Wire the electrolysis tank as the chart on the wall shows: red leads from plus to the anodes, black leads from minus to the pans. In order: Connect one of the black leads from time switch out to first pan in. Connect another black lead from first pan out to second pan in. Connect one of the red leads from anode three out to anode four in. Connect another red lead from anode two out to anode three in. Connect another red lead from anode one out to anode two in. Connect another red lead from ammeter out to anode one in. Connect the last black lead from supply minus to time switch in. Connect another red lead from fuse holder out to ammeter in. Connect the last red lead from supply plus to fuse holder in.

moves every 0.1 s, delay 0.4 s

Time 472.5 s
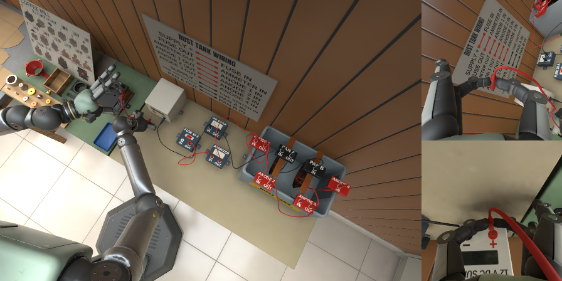C574 R422795358521591537412501547005t500486628i523578645m500509630r477578645e444730254 L426688345588517544507588452006t500515629i523416643m500492631r477413641e288694306

R501498499
hold
hold
R502499500498499501500
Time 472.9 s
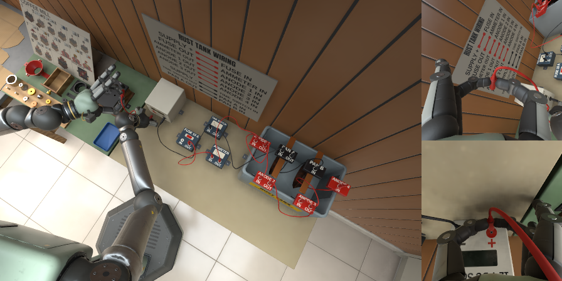C574 R424795361521591537412501547005t500487628i523578645m500509630r477577645e443729256 L426688345588517544507588452006t500515629i523416643m500492631r477413641e288694306

R503498502497498501500
R504498504
R505499505
R503498504
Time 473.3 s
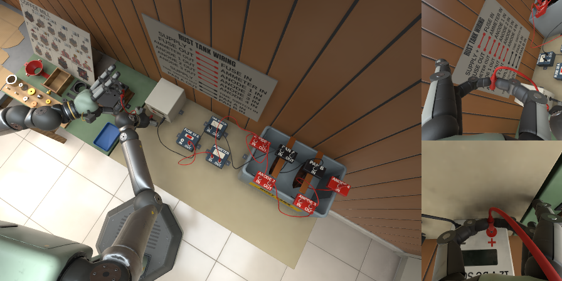C574 R424795361521591536412501547005t500487628i523578645m500509630r477577645e443729256 L426688345588517544507588452006t500515629i523416643m500492631r477413641e288694306

hold
hold
hold
R502498502499501501500
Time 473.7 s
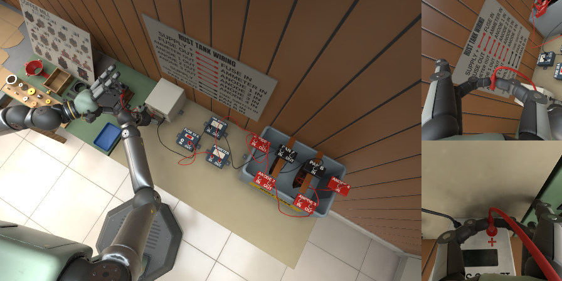C574 R425795363520592534411502545005t500487628i523578645m500509630r477577645e442728258 L426688345588517544507588452006t500515629i523416643m500492631r477413641e288694306

R503497503
R504496504499501501500
R504497504
R505497505
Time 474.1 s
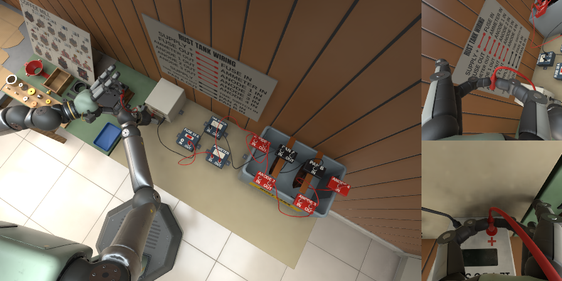C574 R425795363519592534411502546005t500487628i523578645m500509630r477577645e442727258 L426688345588517544507588452006t500515629i523416643m500492631r477413641e288694306

R506496506
hold
hold
R505498505
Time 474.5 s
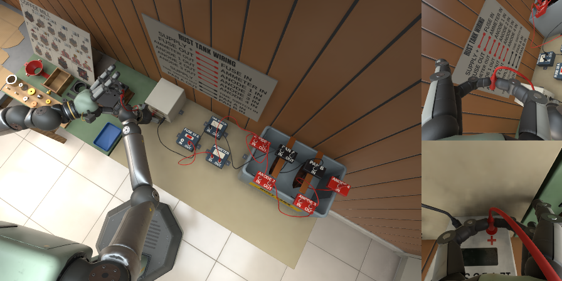C574 R426795364519593532411502546005t500487628i523578645m500509630r477577645e441726260 L426688344588517544507588452006t500515629i523416643m500492631r477413641e288694306

hold
R505496505
R504495503
R504495502
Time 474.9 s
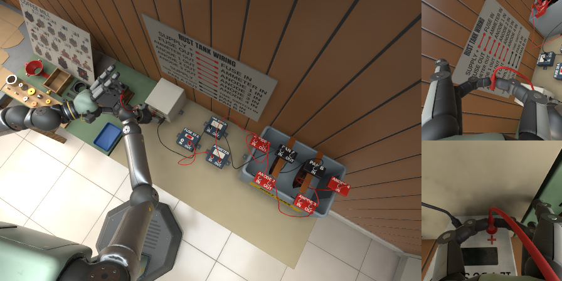C574 R426795364519593532411502546005t500487628i523578645m500509630r477577645e441726260 L426688344588517544507588452006t500515629i523416643m500492631r477413641e288694306

R505497501
R504497502
R502497503
hold
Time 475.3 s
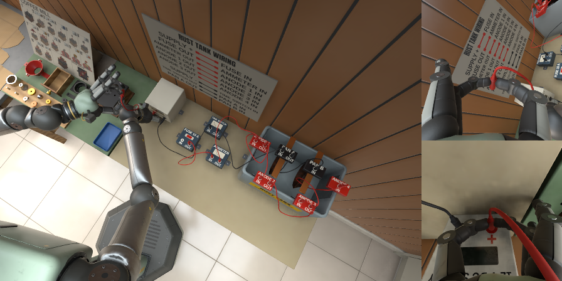C574 R426795365519593532411502546005t500487628i523578645m500509630r477577645e441726261 L426688345588517544507588452006t500515629i523416643m500492631r477413641e288694306

R503497502
R504497502
hold
hold
hold
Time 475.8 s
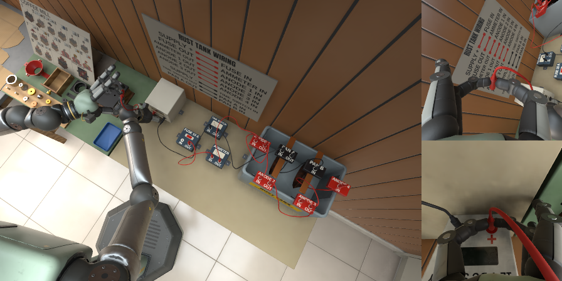C574 R426795365519593532411502546005t500487628i523578645m500509630r477577645e441725261 L426688345588517544507588452006t500515629i523416643m500492631r477413641e288694306

R502498501
R501499499t500513492m500477483
R500499499t500505497m500491495
Rt500499500m500499500
Rm500501500
Rt500499500
hold
Rt500497500i500503499m500503500r500503499
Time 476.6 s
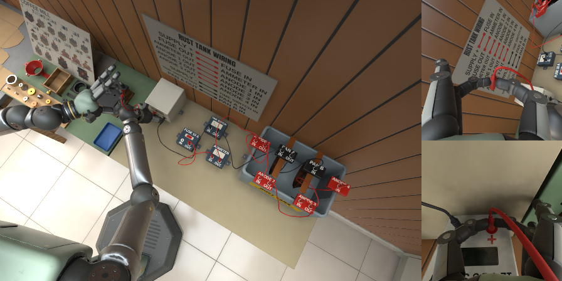C574 R426795365519593532412502547006t500486628i523578645m500510631r477577645e441726260 L426688345588517544507588452006t500515629i523416643m500492631r477413641e288694306

Rt500493500i500510495m500508499r500510495
Rt500491501i500514492m500510499r500516491
Rt500494500i500514492m500506499r500514492
Rt500499500i500513491m500502500r500515491
Ri500511492r500511492
Ri500508494
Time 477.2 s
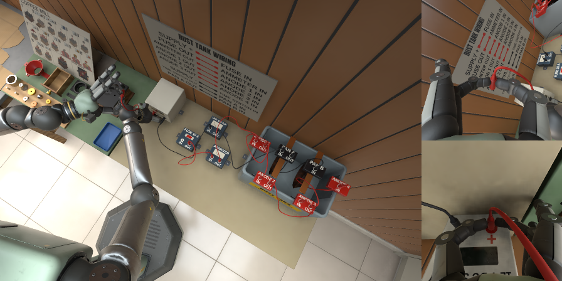C574 R426795365519593532412502547016t500482629i523583642m500515630r477582642e441726261 L426688345588517544507588452006t500515629i523416643m500492631r477413641e288694306

Rr500504496
Ri500502498r500503498
hold
Ri500502498
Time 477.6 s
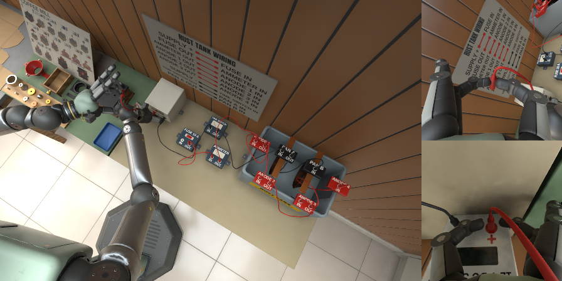C574 R426795365519593532412502547023t500479628i523599632m500519630r477599632e441726260 L426688345588517544507588452006t500515629i523416643m500492631r477413641e288694306

R501498498i500503497
R500492496
R498485495
R497475493
R499468490
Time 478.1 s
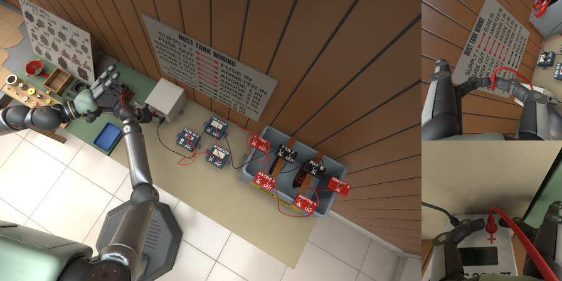C574 R426795365519593532412502547022t500479629i523600631m500519630r477603629e441726260 L426688345588517544507588452006t500515629i523416643m500492631r477413641e288694306

R507466481502501500500
R517469471504502501500
R527477464505503501500
R532484461506503501500
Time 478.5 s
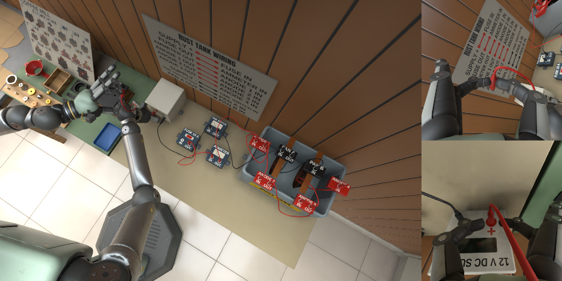C574 R425787363519593533412502547022t500479629i523601631m500519630r477603629e443728257 L426688345588517544507588452006t500515629i523416643m500492631r477413641e288694306

R534489460507503501500
R534492460507503501500
R535493460507504501500
R535494460507504501500i500504496 L501500497
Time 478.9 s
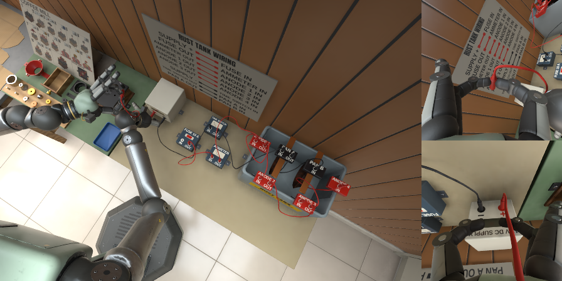C574 R433775351519590538413498549022t500479629i523601631m500519630r477603629e455736242 L426688345588517544507588452006t500515629i523416643m500492631r477413641e288694306

R534494460507503501500 L503506490499499500500
R535495459507503501500i500505495 L506513482496499499500
R537494459508502501500i500505495 L510523476491498497500m500511493e509517494
R538492456510501502500e475505434 L515532472486496496500t500492495m500513492e514524491
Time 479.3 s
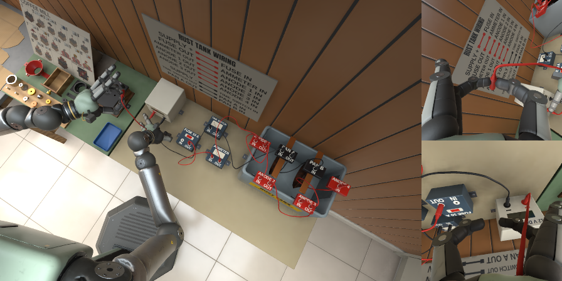C574 R448772335520586547416491553022t500479629i523601631m500519630r477603629e466740220 L426688345588517544507588452006t500515629i523416643m500492631r477413641e288694306

R537489453511500504500i500503496e448509431 L519536472485495496500t500490494m500514491e518529489
R534488452512498505500e423512433 L521538475485495496500t500489493m500516489e520531487
R529496454512499507500i500499500e416510446 L522543480485496496500t500488492m500517488e521531485
R533502460509501504500e447499463 L520547491484495495500t500488493m500516489e522529484
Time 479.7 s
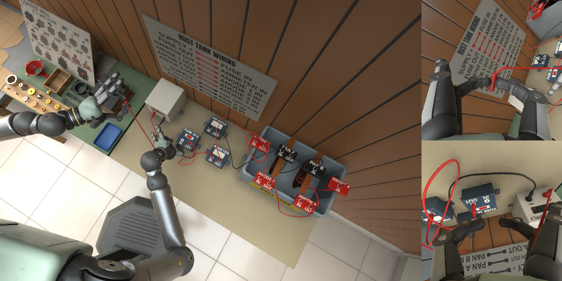C574 R463772321525582552420487558022t500479629i523604628m500519630r477603629e475737200 L429697339588519544510582443006t500515629i523416643m500492631r477413641e291702303

R533503465508501503500i500501499e477492468 L520548499484495495500t500492495m500510493e523526485
R536501464508501502500i500502498 L522548499484495495500t500493496m500509495e524525484
R536500461508502502500 L522544497484494495500e524523484
R535499460508502502500 L522543496485494496500m500510494e525520484
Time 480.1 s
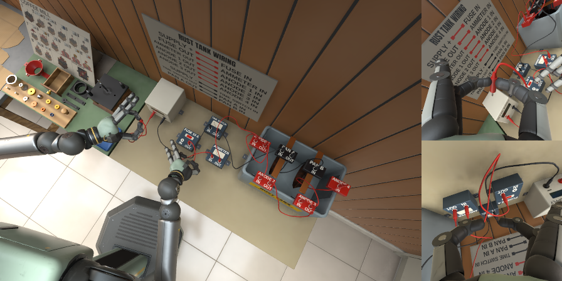C574 R479769300522575563421476557022t500479629i523601630m500519630r477603629e450739175 L439714329586524545519566428005t500515629i523416643m500493631r477413641e300715297

R535499460508502502500 L521543498485494496500t500491495m500512492e526518484
R533499464507502502500 L520543502485494495500t500490494m500514491e527516485
R528499470506501502500i500503498 L520545505485494495500t500491494m500513491e528514485
R519499479504501501500 L520544506485493495500t500493495m500510493e530512485
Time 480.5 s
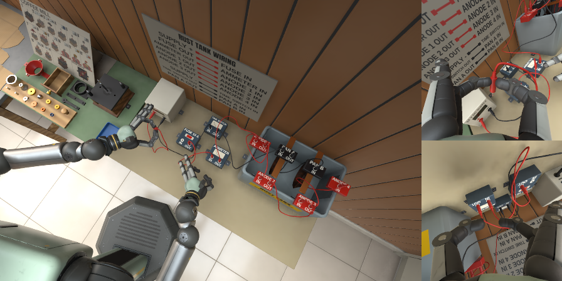C574 R494769285521568570424466556022t500479629i523599632m500519630r477603629e450732161 L448735330584528546530545416005t500515629i523416643m500492631r477413641e311725290

R509499489i500504497 L519542507485493496500t500491495m500512492
R502499496501500500500i500502498 L518542507485493496500t500490494m500514491
L512533506489495496500t500489493m500516489
L507524503492496497500t500488492m500518487
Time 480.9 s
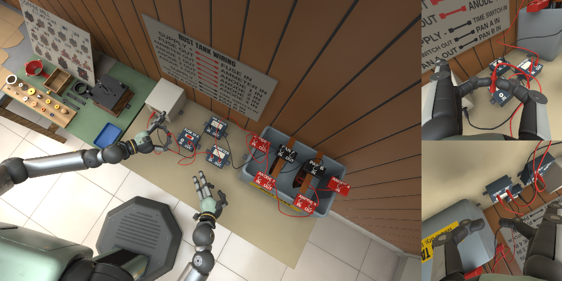C574 R508769271521562576427458554022t500479629i523600631m500519630r477603629e451725152 L457755331583532546540523411005t500515629i523416643m500492631r477413641e323731284

Ri500502498 L502512502t500487492m500520486
Ri500503497 Lt500490494m500515490
R499499499 Lt500494496m500510494
L499499499
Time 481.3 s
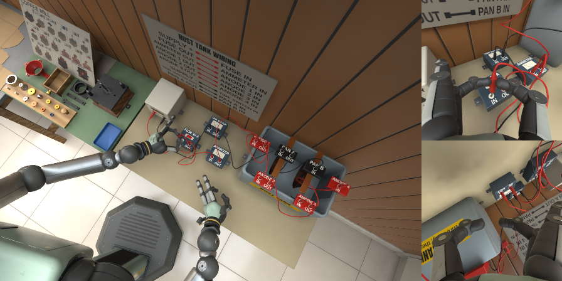C574 R509769270521561577427457553022t500479629i523601631m500519630r477603629e451725151 L464772335581536546549503413005t500515629i523416643m500492631r477413641e334734279

hold
hold
R498499500 L499498500
L498498500
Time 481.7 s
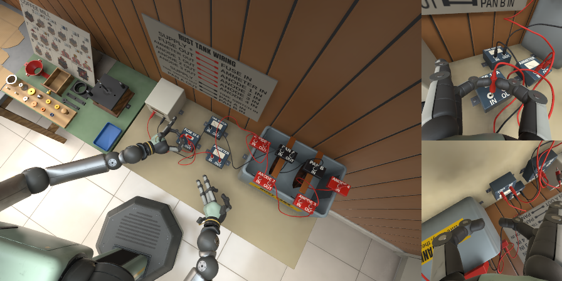C574 R509769270521561577427458553022t500479629i523600631m500519630r477603629e451725151 L465774335580537547550500413005t500515629i523416643m500492631r477413641e335734278

R498499500
hold
L499499500
hold
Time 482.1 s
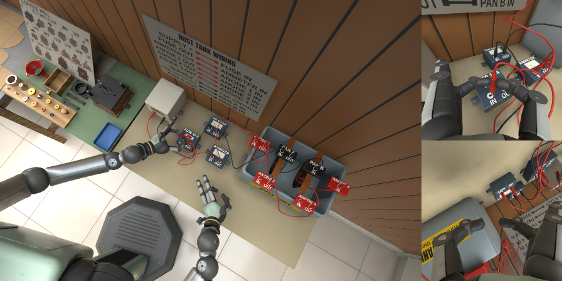C574 R509769270521561577427458553022t500479629i523600631m500519630r477603629e451725151 L465774335580537547550501413005t500515629i523416643m500492631r477413641e335734278

L499499500501500497500
L499499499504500491500
L498500499507500486500e501504492
L498500499508500484500t500493496m500511493
L498499500508500485500m500510494
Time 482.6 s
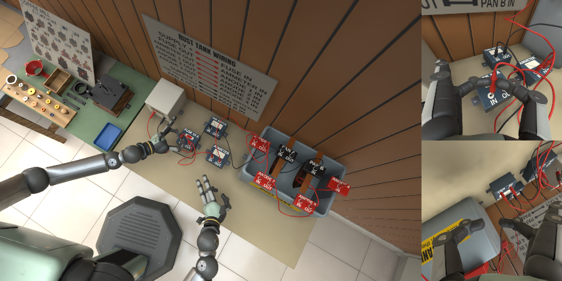C574 R509769270521561577427458553022t500479629i523600631m500519630r477603629e451725151 L465774335581535547550500413005t500515629i523416643m500492631r477413641e335734278

L498500499508500485500m500511493
L498499500506500488500m500510494
L499499499503500494500
L499499500501499498500
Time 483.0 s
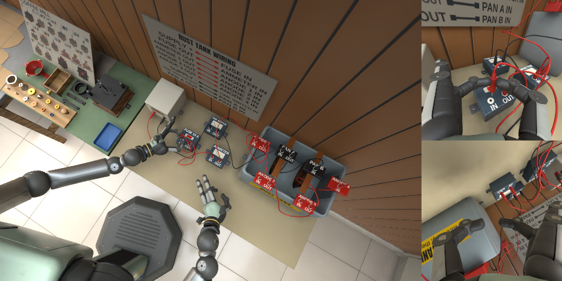C574 R509769270521561577427458553022t500479629i523600631m500519630r477603629e451725151 L464774335586513549550500413005t500515629i523416643m500492631r477413641e336736274

hold
hold
L496506498501500500500m500511493r500499499
L494513496t500491494m500514490
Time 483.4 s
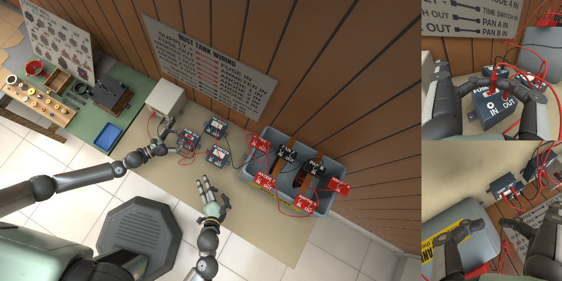C574 R509769270521561577427458553022t500479629i523600631m500519630r477603629e451725151 L464773335587500550550499413005t500515629i523416643m500492631r477413641e340736271

L494513497501500500500t500490494m500515490r500500499
L497508499r500503501
Lr500504502
L500501499r500506503
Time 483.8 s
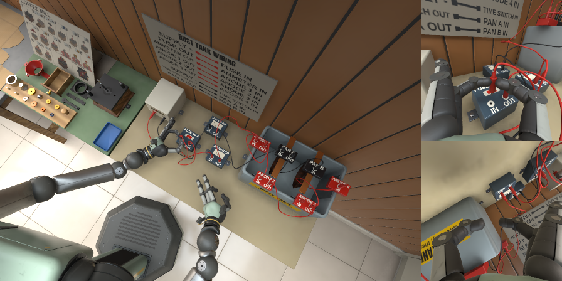C574 R509769270521561577427458553022t500479629i523600631m500519630r477603629e451725151 L463777334586500550550500414005t500515629i523416643m500492631r477413641e341737270

Lr500506503
hold
Lr500504502
L498499500500500501500
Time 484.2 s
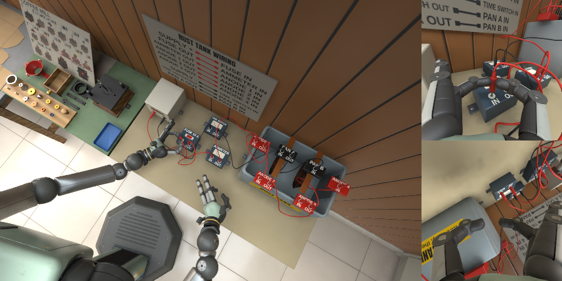C574 R509769270521561577427458553022t500479629i523600631m500519630r477603629e451725151 L463779334586500550550501414005t500515629i523416643m500492631r477416642e342737269

hold
L498500500
hold
L499499499
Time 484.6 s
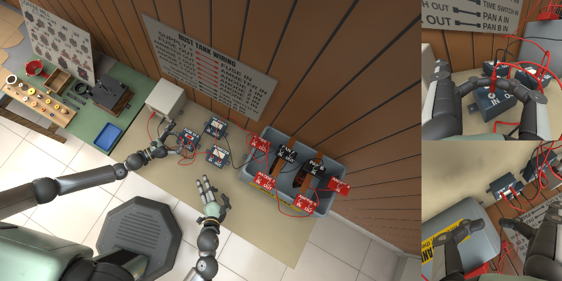C574 R509769270521561577427458553022t500479629i523600631m500519630r477603629e451725151 L463779334586500550550501414005t500515629i523416643m500492631r477422645e342737269

hold
hold
L502500500
L504501501
L504503501500500501500
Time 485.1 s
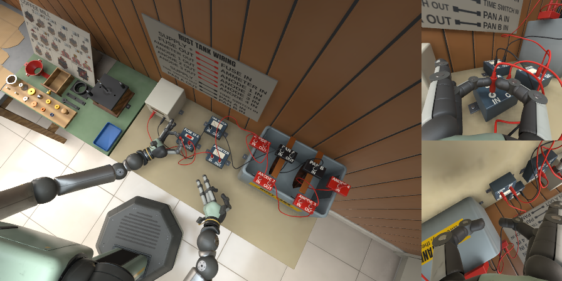C574 R509769270521561577427458553022t500479629i523600631m500519630r477603629e451725151 L462779334586501550550501414005t500515629i523416643m500492631r477422645e342737269

L500507500
L499505499
Lt500489494m500517489
Lt500488492m500519486
Lt500486491m500522483
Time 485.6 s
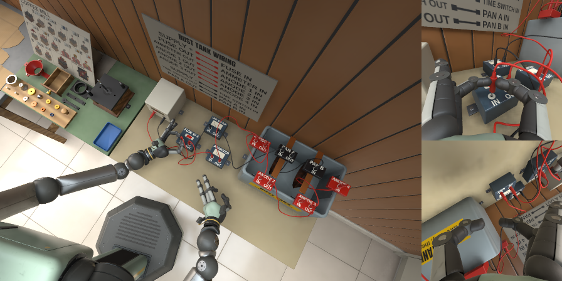C574 R509769270521561577427458553022t500479629i523600631m500519630r477603629e451725151 L464781335586501550550501414005t500515629i523416643m500492631r477422645e345736269

Lt500483489m500526479
L498504499500500499500t500482487m500528476
L497507499500500498500t500481486m500529474
L496510499
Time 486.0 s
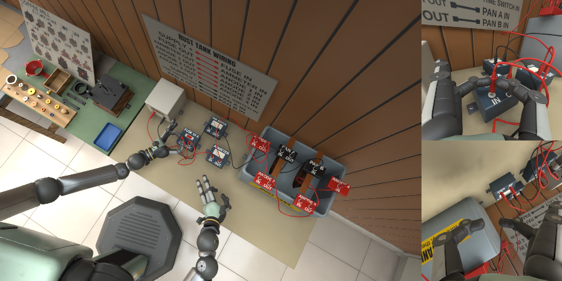C574 R509769270521561577427458553022t500479629i523600631m500519630r477603629e451725152 L464781335586501550550502414005t500515629i523416643m500492632r477422645e345736269

L496510499
L495512499
L495514499
L495513499499500501500
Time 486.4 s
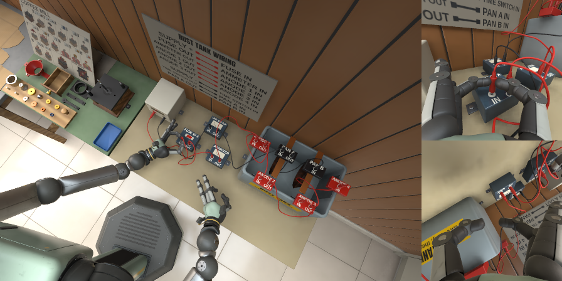C574 R509769270521561577427458553022t500479629i523600631m500519630r477603629e451725152 L464782335587499550550501413005t500515629i523416643m500492632r477422645e347736268

hold
hold
L498504499
L499500499t500485490i500497498m500523482
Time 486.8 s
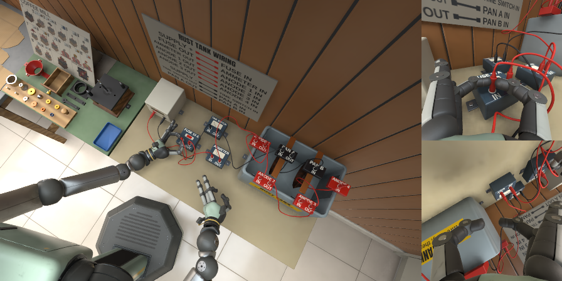C574 R509769270521561577427458553022t500479629i523600631m500519630r477603629e451725152 L464784335587498550550501413005t500514629i523416643m500492631r477422645e349735268

L500499499t500495497i500499499m500509495
Lt500501500i500499500m500501500
Lm500499500
Lt500501500
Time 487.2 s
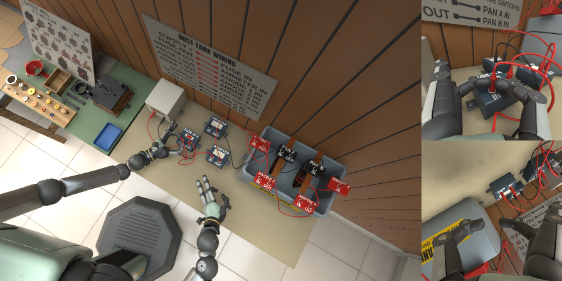C574 R509769270521561577427458553022t500479629i523600631m500519630r477603629e451725152 L464784335587500550550500413005t500514629i523416643m500492632r477422645e348736268

Lt500502500m500498500
Lt500504500i500496498m500496500r500495498
L499499500t500506500i500492495m500491499r500489494
Lt500507500i500491494m500488499r500486492
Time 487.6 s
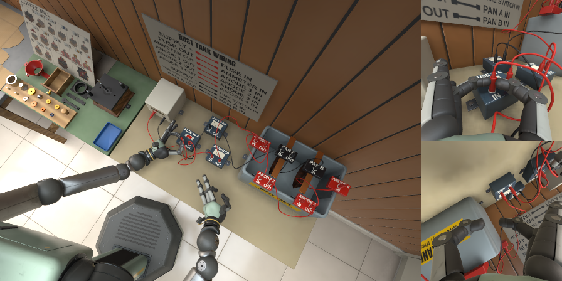C574 R509769270521561577427458553022t500479629i523600631m500519630r477603629e451725151 L464784335587500550550500413007t500515629i523416643m500491632r477422645e348736268

Lt500504500i500488491m500492499r500486492
Lt500501500i500491493m500497500r500487491
Li500492494r500489492
Lr500492493
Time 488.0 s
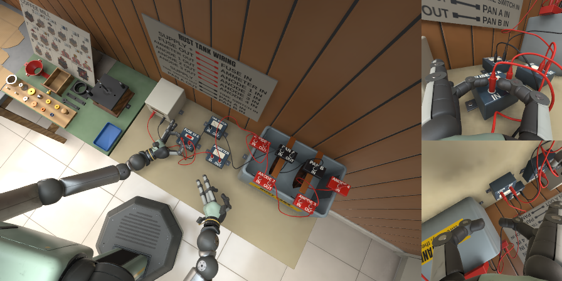C574 R509769270521561577427458553022t500479629i523600631m500519630r477603629e451725151 L464784335587500550550500413019t500520629i523410639m500484631r477414641e348736268

Li500496497
hold
hold
L494498496
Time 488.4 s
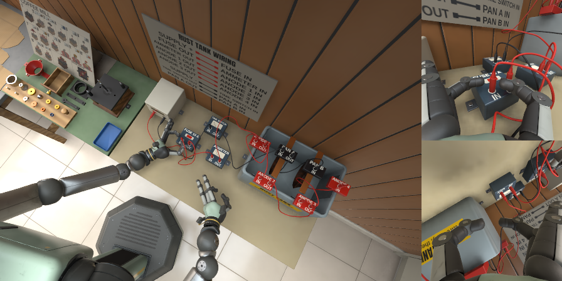C574 R509769270521561577427458553022t500479629i523600631m500519630r477603629e451725151 L464784335587500550550500413023t500521629i523401632m500480631r477400632e348736268

L488496493
L483492490e473506501
L480487488
L474479486
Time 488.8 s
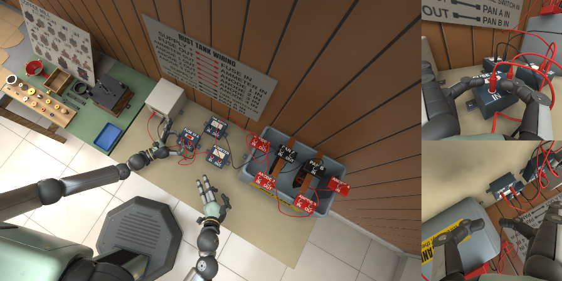C574 R509769270521561577427458553022t500479629i523600631m500519630r477603629e451725151 L463784334587500550550500413023t500521629i523398630m500481631r477398629e346736268

L471473484
L469470483
L470470483
L469475481
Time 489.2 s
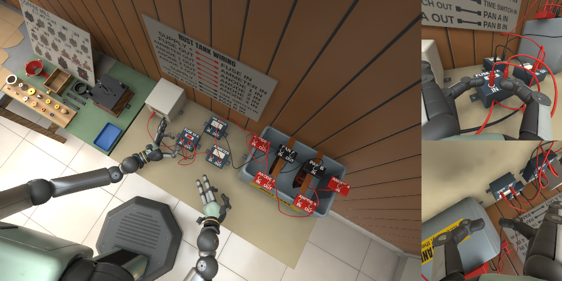C574 R509769270521561577427458553022t500479629i523600631m500519630r477603629e451725151 L455778330586500550550500414023t500521629i523398629m500481631r477398629e331739268

L467483479e461495494
L465488477e461494493
L464491475e462493490
L463495474
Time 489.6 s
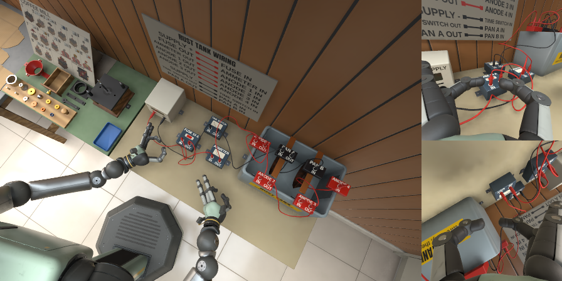C574 R509769270521561577427458553022t500479629i523600631m500519630r477603629e451725151 L442767322586500550550501414023t500521629i523398629m500481631r477398629e311739265

L465496475
L472498480
L480498486
L489499493
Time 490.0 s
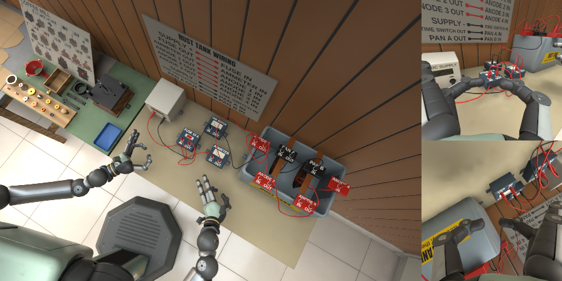C574 R509769270521561577427458553022t500479629i523600631m500519630r477603629e451725152 L427763312586500550550501414023t500521629i523398629m500481631r477398629e295736261

L496500497
hold
hold
hold
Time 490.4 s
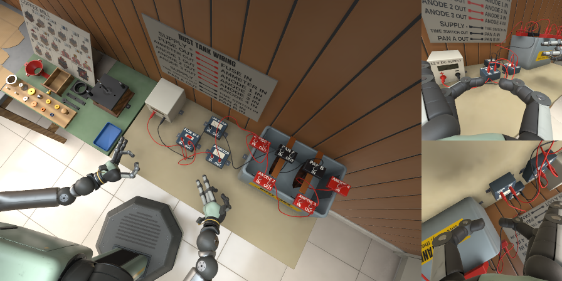C574 R509769270521561577427458553022t500479629i523600631m500519630r477603629e451725152 L418762305586500550550501414023t500521629i523398629m500481631r477398629e286733257

hold
hold
hold
hold
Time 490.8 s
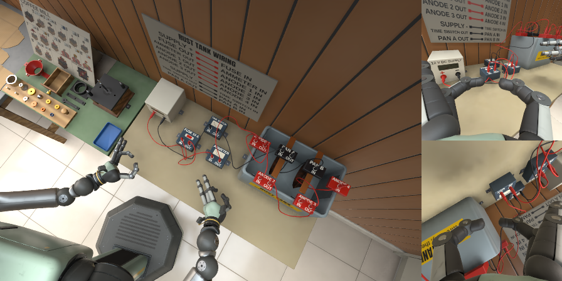C574 R509769270521561577427458553022t500479629i523600631m500519630r477603629e451725152 L418762305587500550550501413023t500521629i523398629m500481631r477398629e286733257

hold
hold
hold
hold
